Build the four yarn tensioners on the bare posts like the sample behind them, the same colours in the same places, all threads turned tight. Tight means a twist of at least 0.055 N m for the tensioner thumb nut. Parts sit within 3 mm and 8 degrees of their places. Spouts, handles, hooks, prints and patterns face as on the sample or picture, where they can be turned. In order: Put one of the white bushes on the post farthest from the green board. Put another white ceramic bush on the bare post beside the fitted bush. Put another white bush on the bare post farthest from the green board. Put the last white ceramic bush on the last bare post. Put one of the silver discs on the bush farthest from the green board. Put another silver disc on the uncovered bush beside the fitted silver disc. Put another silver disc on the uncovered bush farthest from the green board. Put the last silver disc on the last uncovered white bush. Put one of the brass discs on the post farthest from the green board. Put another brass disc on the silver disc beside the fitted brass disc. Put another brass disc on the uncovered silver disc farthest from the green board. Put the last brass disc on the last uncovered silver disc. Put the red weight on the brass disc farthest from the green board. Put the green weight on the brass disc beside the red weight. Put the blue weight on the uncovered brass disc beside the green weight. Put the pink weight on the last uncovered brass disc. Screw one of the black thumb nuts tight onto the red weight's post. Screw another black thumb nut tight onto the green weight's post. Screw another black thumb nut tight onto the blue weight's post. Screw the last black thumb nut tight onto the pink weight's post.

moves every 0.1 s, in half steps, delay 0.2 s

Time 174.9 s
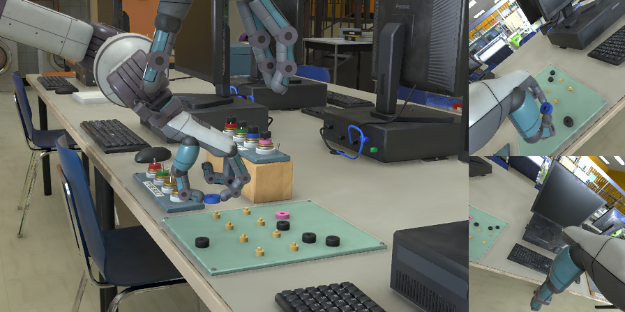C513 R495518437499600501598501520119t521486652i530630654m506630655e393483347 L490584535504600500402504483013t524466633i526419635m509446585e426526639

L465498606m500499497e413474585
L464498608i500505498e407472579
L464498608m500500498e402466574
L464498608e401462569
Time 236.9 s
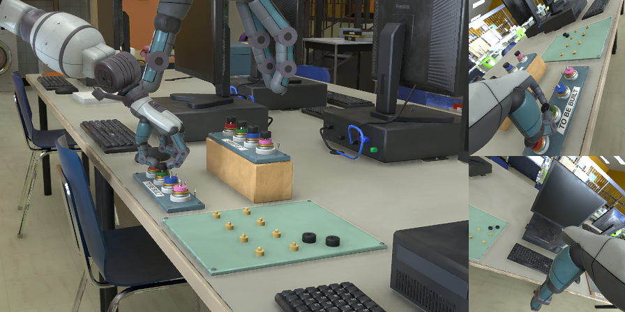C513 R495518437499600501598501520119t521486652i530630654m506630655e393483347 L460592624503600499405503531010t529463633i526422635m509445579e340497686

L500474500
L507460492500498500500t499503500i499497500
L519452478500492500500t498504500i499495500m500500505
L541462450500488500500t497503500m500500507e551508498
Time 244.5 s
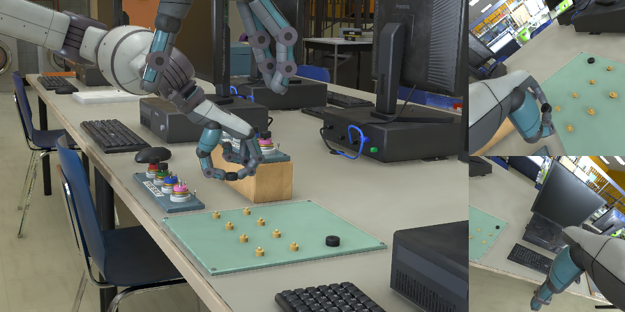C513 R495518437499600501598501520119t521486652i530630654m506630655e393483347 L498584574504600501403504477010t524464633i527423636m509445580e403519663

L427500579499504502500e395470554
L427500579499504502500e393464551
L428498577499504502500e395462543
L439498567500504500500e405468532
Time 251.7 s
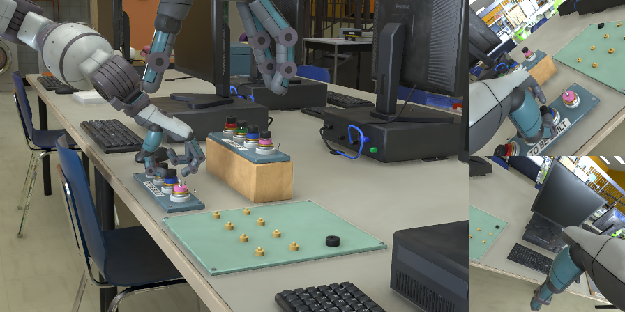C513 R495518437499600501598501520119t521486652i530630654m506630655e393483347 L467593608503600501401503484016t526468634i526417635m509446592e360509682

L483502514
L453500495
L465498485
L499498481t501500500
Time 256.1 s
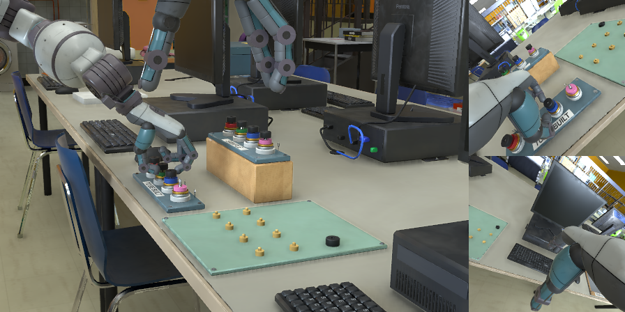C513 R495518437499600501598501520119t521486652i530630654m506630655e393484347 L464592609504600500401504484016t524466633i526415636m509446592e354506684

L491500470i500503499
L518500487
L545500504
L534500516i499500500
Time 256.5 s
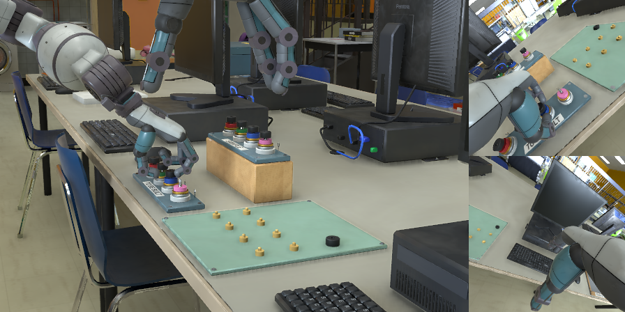C513 R495518437499600501598501520119t521486652i530630654m506630655e393484347 L465593603503600501401503484015t524467633i526418635m509446592e360510682

L500500521i500499500e485486506
L485500528t499499500e472480510
L489500537
L501502539t495498500
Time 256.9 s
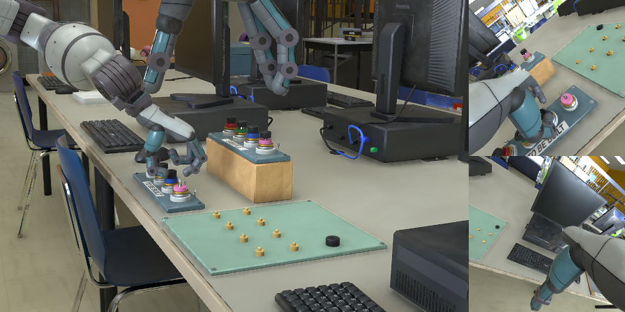C513 R495518437499600501598501520119t521486652i530630654m506630655e393483347 L468592606503600500401503484016t528468633i526417635m509446592e360508682

L509500534t495498499
L483500518t495497499
L455500498
L467500485t501500500
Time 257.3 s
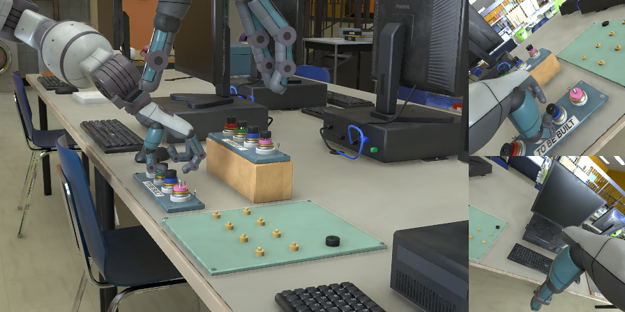C513 R495518437499600501598501520119t521486652i530630654m506630655e393483347 L467592612503600501401504484015t523467633i526417635m509446592e355506683

L500500479
L517500473t502501500
L512500466
L498500462
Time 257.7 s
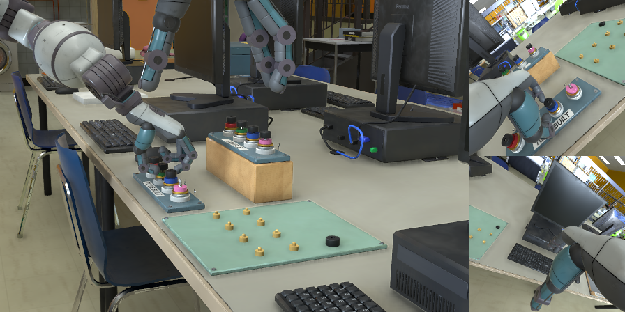C513 R495518437499600501598501520119t521486652i530630654m506630655e393483347 L463592610504600501401504483015t523466633i525416635m509446592e354507684

L489500466i500503500
L501498489e512498500
L517500511
L517500523
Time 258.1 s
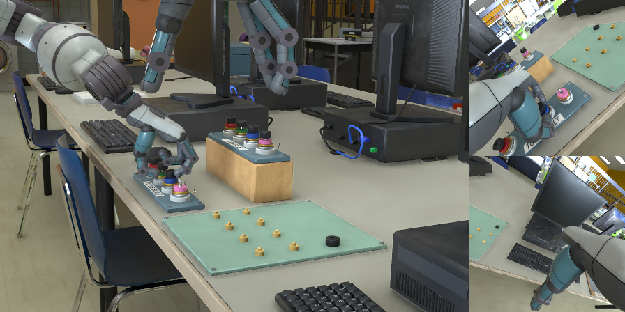C513 R495518437499600501598501520119t521486652i530630654m506630655e393483347 L463593603503600500401503484016t524467633i525416636m509446592e358510682

L507502520
L501500514i500499500
L498498508
hold
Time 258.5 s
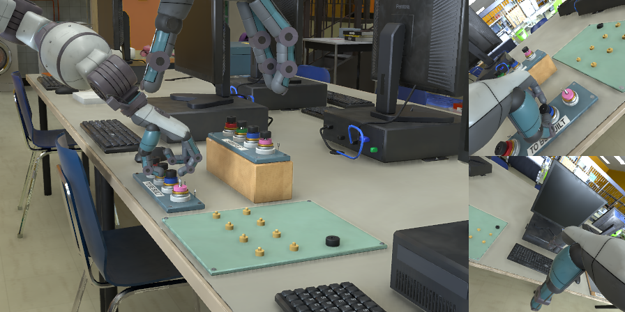C513 R495518437499600501598501520119t521486652i530630654m506630655e393484347 L466593607503600500401503484015t524467633i526418635m509446592e358508683

hold
L502502501
hold
L500500500t500498500i500502500
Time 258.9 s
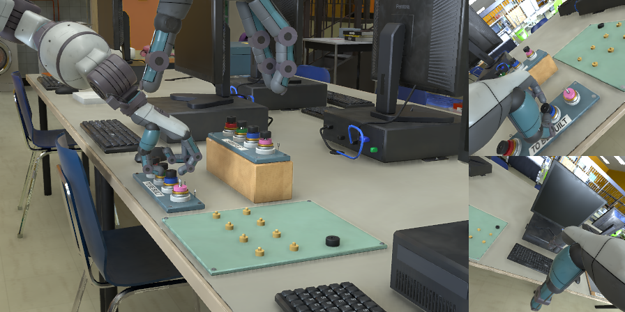C513 R495518437499600501598501520119t521486652i530630654m506630655e393483347 L466592608503600500401503484015t524467633i526417635m509446592e358508683

Lt500495500i501505500
hold
Li501505500
Lt500501499i500502499
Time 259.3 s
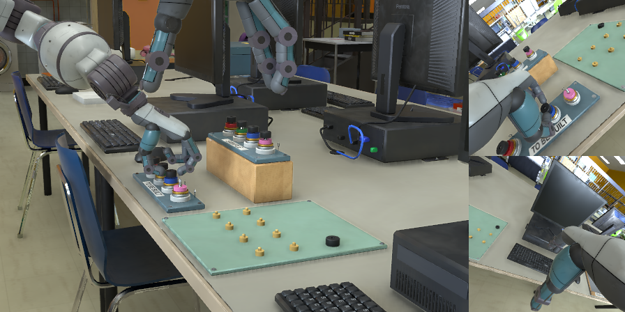C513 R495518437499600501598501520119t521486652i530630654m506630655e393483347 L466592608503600500401503484011t524464633i526420636m509446592e358508683

Lt500498498i500505497m500500498
Lt501494497i501508496m500501496
Lt501492497
L500500500500502500500t501491497i501509496m500500496
L500498500500510500500m500500496
L502498501500520500500m500500496
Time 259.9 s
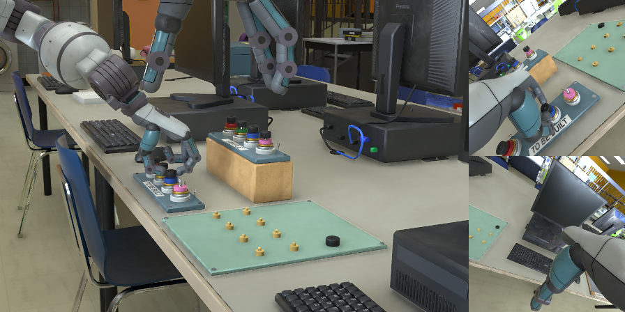C513 R495518437499600501598501520119t521486652i530630654m506630655e393484347 L466593608503600500401503484008t524463632i526423635m509447589e358508683

L502500501500530500500m500500496
L502498501498538499500m500500496
L502498501498540499500
L503500499500538500500i502509497m500500497
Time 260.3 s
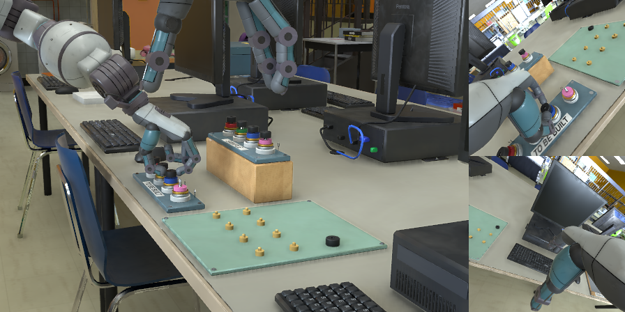C513 R495518437499600501598501520119t521486652i530630654m506630655e393483347 L466593608503600500400503497008t525463632i526423635m509446584e356506683

L501500498500536500500
L501500498497530501500t497492497m500499498
L500500500497518501500
L502500501500508500500
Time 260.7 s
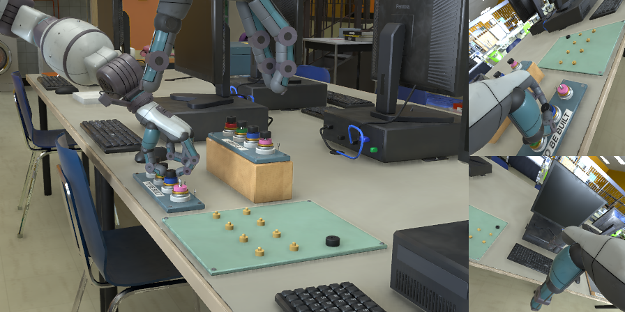C513 R495518437499600501598501520119t521486652i530630654m506630655e393483347 L466592608504600500403504524008t528463633i526422635m509446581e353503684

Lt496492497m500499499
hold
Lt497494498i501507497
L500500500t499498499i500503499
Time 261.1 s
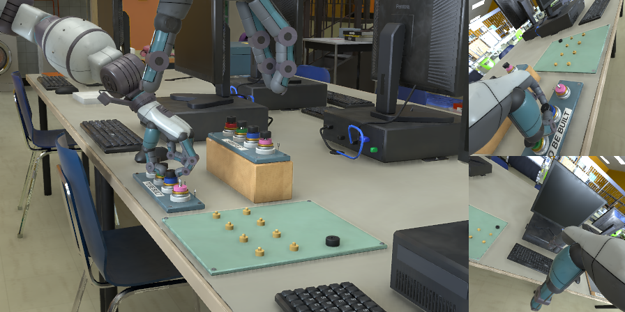C513 R495518437499600501598501520119t521486652i530630654m506630655e393484347 L466592608504600499405504531009t528463633i527423636m509445579e353503684

L500498500t500501500i500499500m500501501
hold
L500496500t499501500i500499500e502492501
L499488502t499501500e499488502
L500476500t499503499i500497499
L508460493500498500500t499505500i500494499m500500504
L519452481500494500500t498503500m500500507
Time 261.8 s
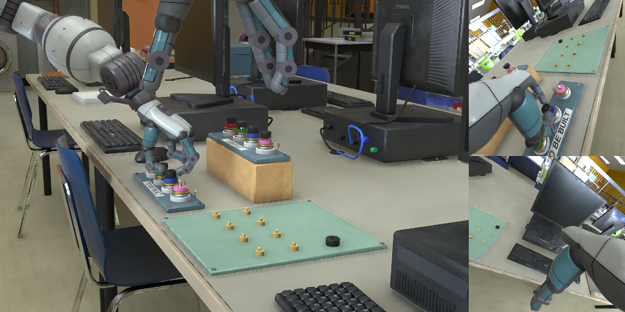C513 R495518437499600501598501520119t521486652i530630654m506630655e393483347 L466591608504600499405504532012t528465633i526421636m509445580e353501685

L542462457499492502500t497501501i499497500m500500507
L562480436499492502500m500500508
L578494424500490500500m500500506e611528472
L580502420501490498500m500500505
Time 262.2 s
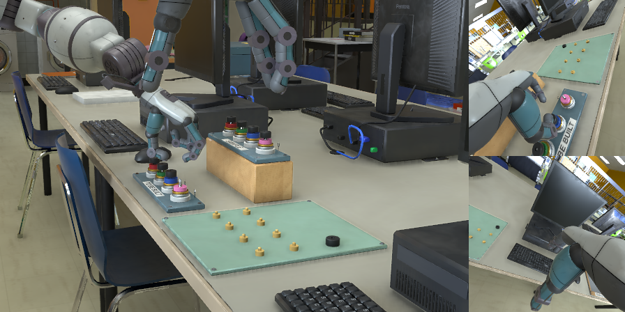C513 R495518437499600501598501520119t521486652i530630654m506630655e393483347 L472582602503600498404504528018t526469633i526415635m509446587e363503683

L580502420501490498500
L577504421501490498500
L576504423501490498500t499500500e604528447
L576506423500490500500e601524444
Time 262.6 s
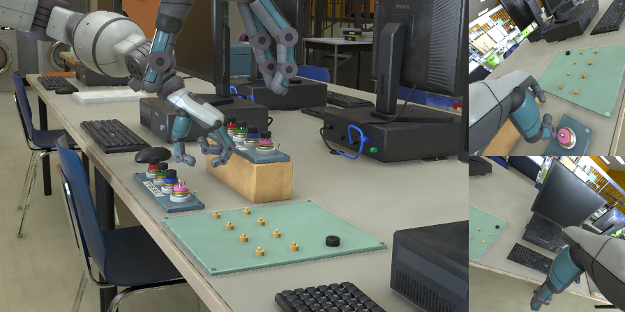C513 R495518437499600500598501520119t521486652i530630654m506630655e393484347 L487582587503600499402503521017t525468634i525415635m509446592e381508677

L577504421501490498500e598524437
L577504421501490498500e594526433
L577502421501490498500e589522428
L577506421501490498500e585522423
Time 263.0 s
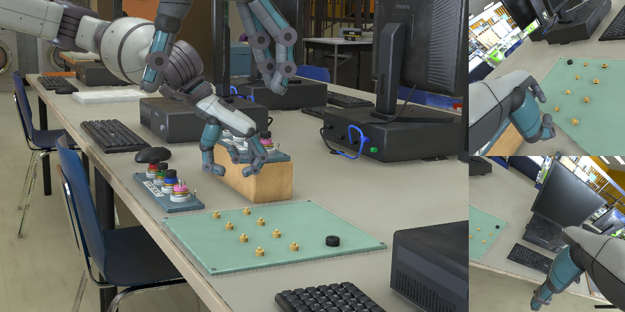C513 R495518437499600500598501520119t521486652i530630654m506630655e393484347 L503583571503600499401503514017t524468634i525415635m509446593e402513665

L579504422501490498500e582518421
L576506423501490498500e577516417
L577504421501490498500e572514414
L577504421499490497500e567514411
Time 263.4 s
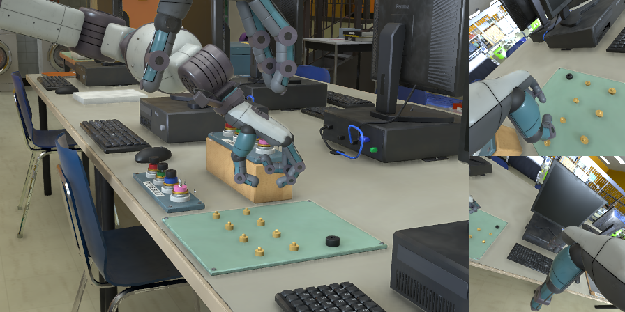C513 R495518437499600500598501520119t521486652i530630654m506630655e393484347 L519584555503600499400503507017t524468634i525415635m509446593e421517649

L576510423499490497500e564512407
L573518428501490498500
L559530441501490498500
L544540458501490498500
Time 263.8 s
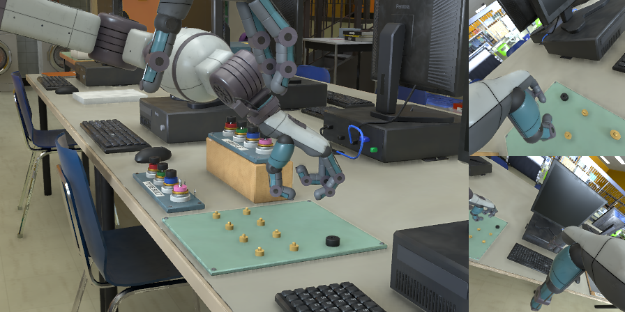C513 R495518437499600500598501520119t521486652i530630654m506630655e393484347 L535585538503600499400503500017t524468634i525415635m509446593e435520630

L523538478499492497500
L511530492499492497500
L502520501
L499512502501498498500
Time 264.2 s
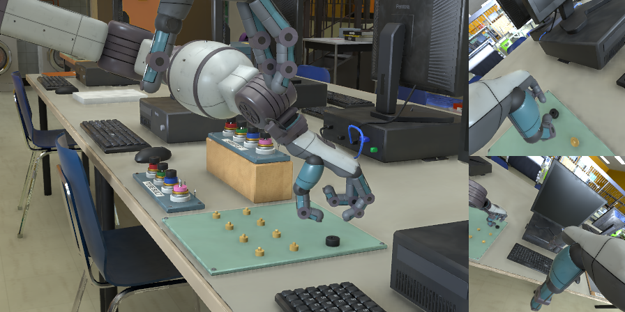C513 R495518437499600501598501520119t521486652i530630654m506630655e393484347 L545593528503600500400503492017t524468634i525415635m509446593e442525615

hold
L500502500
hold
hold
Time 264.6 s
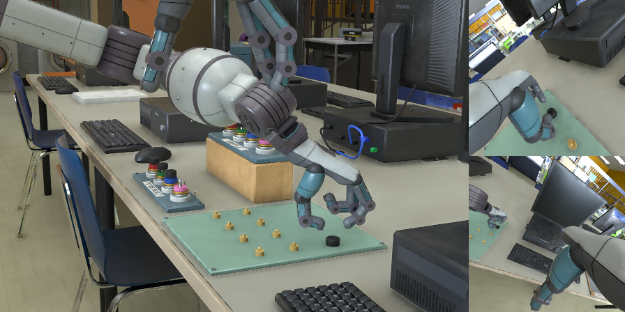C513 R495518437499600501598501520119t521486652i530630654m506630655e393483347 L545595528503600500401503490017t524468634i525415635m509446593e442526614

L500514500e501500498
L500526500
L502534501
L502532501
L500522500
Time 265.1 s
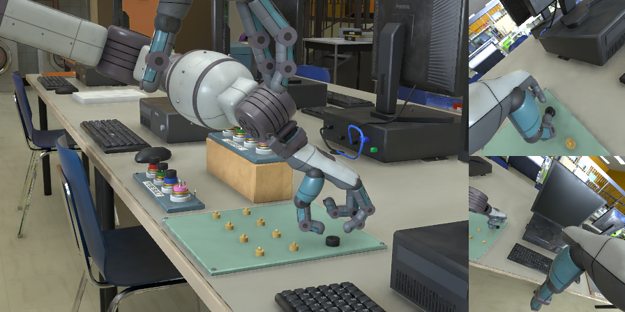C513 R495518437499600501598501520119t521486652i530630654m506630655e393484347 L545598528503600500401503490017t524468634i525415635m509446593e442527614

L498512499
hold
hold
hold
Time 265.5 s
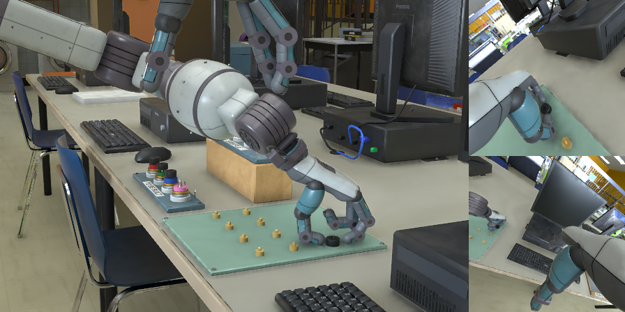C513 R495518437499600501598501520119t521486652i530630654m506630655e393484347 L546602528503600500401503490017t524468633i525415635m509446593e441530613

Lt500499500i500502500
Lt500495500i500505500
hold
Li500505500
Li500505500
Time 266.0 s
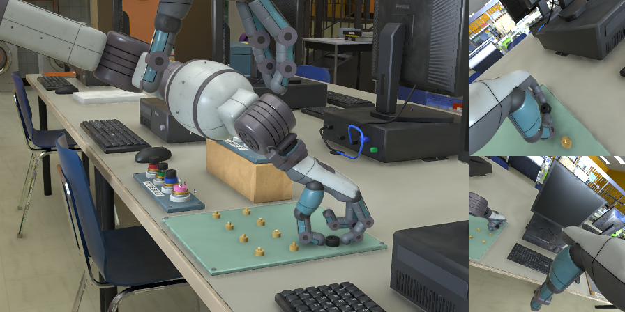C513 R495518437499600501598501520119t521486652i530630654m506630655e393484347 L545602528503600500401503490013t524466633i526418635m509446593e441530613

Lt500503500i500501500
Lt500501499i500501499m500500499
Lt501499498i501502498m500501496
Lt501498499i500502499
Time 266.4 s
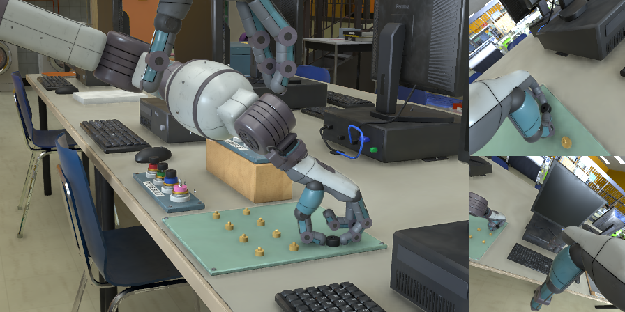C513 R495518437499600501598501520119t521486652i530630654m506630655e393484347 L545602528504600500401504490012t524465633i526421635m509446593e441530613

Lt501497499i501503499m500500496
L500496500i500503500m500500496
L500492500t500497500m500500496
L502488501i500503499m500500496
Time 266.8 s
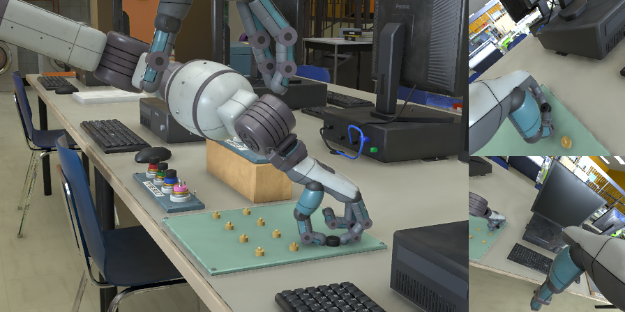C513 R495518437499600501598501520119t521486652i530630654m506630655e393484347 L545603528503600500401503490009t524464632i526422635m509446587e441530613

L500482500i501504499m500500496
L500480500t500496499m500500496
L500486500
Lm500499498
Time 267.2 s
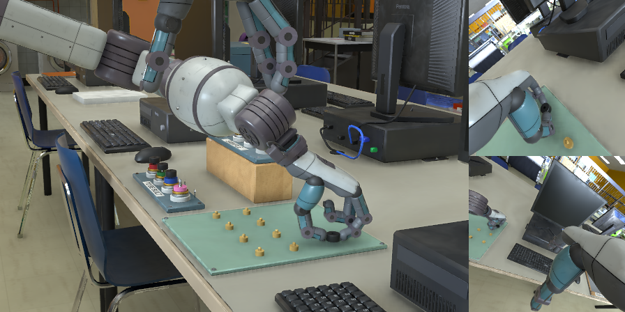C513 R495518437499600501598501520119t521486652i530630654m506630655e393484347 L545599528504600500401504490009t524464633i527423635m509446582e442528613

hold
hold
L501486498e504486502
L500470500e505480507
L493450508e502474517
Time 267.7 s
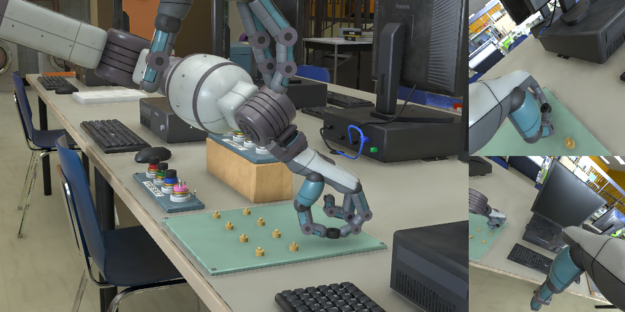C513 R495518437499600501598501520119t521486652i530630654m506630655e393484347 L545599528503600500401503490010t524464633i527422635m509445580e442528614

L480446516e494474531
L458444539500498500500e479474559
L432462558e460484581
L419480574499498502500e446492591
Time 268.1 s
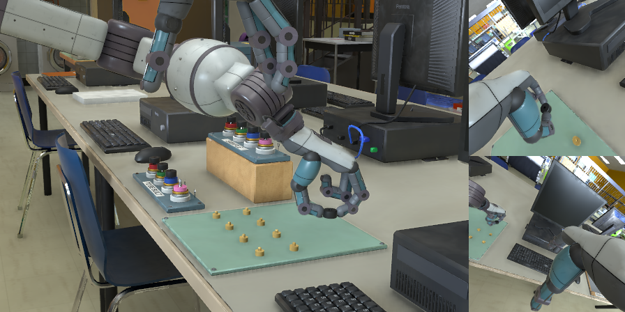C513 R495518437499600501598501520119t521486652i530630654m506630655e393483347 L541587532504600500401504490010t524464633i527422635m509445580e440522621

L413492576499498502500e440496590
L413500576e434500587
L414502574501498503500e432496583
L414500574e429490580
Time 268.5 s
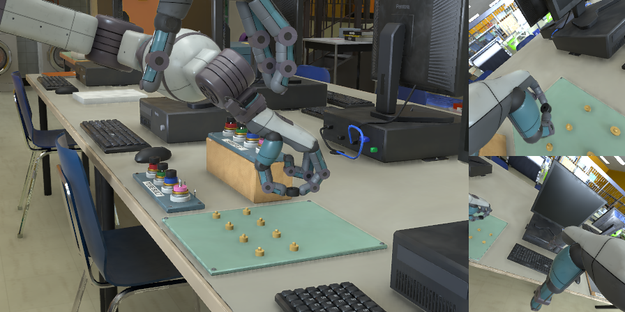C513 R495518437499600501598501520119t521486652i530630654m506630655e393483347 L526584545504600500401504488010t524464633i527422635m509445580e431521635

L411502575501498503500e424490577
L412502577e420486575
L412502577499498502500e415486572
L413502576499496502500e410488569
